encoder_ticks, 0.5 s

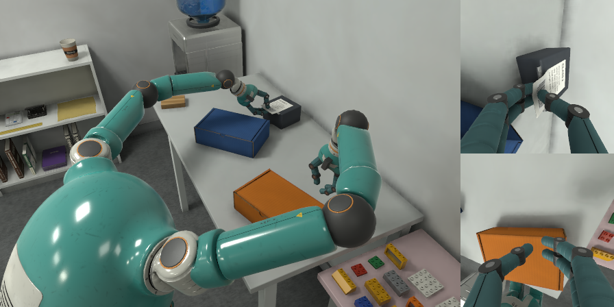R joints 147 76 -105 88 -55 80 -53, 566 -217 142, 0 24 -97, 0 -97 -24, 13, tips 0 -15 145, 12 15 147, -12 15 147. L joints 120 63 -86 60 -83 41 5, 820 254 85, 67 -24 -70, 66 -24 71, 1, tips 0 9 145, 12 -9 147, -12 -9 147. Torso joints 303. Base. Camera -104 -638 855, 50 61 -62, 75 -66 -4
3717,2917,858,3053,1423,2959,1443,13,0,-15,145,12,15,147,-12,15,147,3411,2769,1071,2734,1106,2514,2104,1,0,9,145,12,-9,147,-12,-9,147,303,0,0,2048

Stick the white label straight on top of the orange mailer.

3717,2917,858,3054,1423,2959,1443,13,0,-16,145,12,15,146,-12,14,147,3412,2769,1071,2735,1106,2514,2104,0,0,0,141,12,-2,144,-12,-1,143,303,0,0,2048
